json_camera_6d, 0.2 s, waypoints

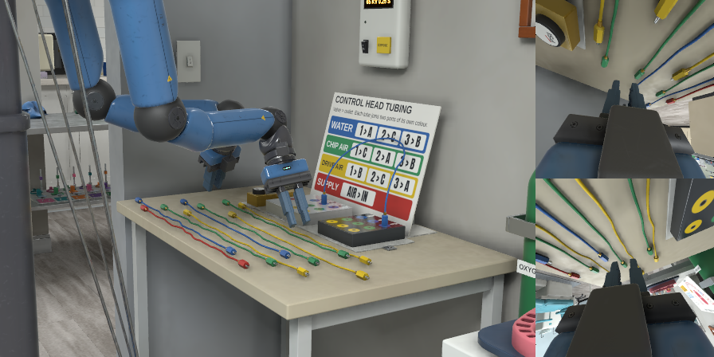R 65 86 1598, 27 92 -27, 95 -20 26, 20. L -143 13 1963, -24 74 63, -75 28 -61, 20. Base. Camera 466, 1 -98 -20
{"right": {"position": [0.065, 0.086, 1.598], "rotation": [-0.181, 0.329, 0.927, 0.946, -0.201, 0.256], "gripper": 0.020}, "left": {"position": [-0.143, 0.013, 1.963], "rotation": [0.622, 0.613, -0.487, -0.746, 0.276, -0.606], "gripper": 0.020}, "base": [0.000, 0.000, 0.000]}

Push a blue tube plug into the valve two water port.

{"right": {"position": [0.046, 0.093, 1.595], "rotation": [-0.249, 0.455, 0.855, 0.920, -0.165, 0.356], "gripper": 0.020}, "left": {"position": [-0.168, 0.017, 1.973], "rotation": [0.506, 0.719, -0.477, -0.810, 0.205, -0.550], "gripper": 0.020}, "base": [0.000, 0.000, 0.000]}
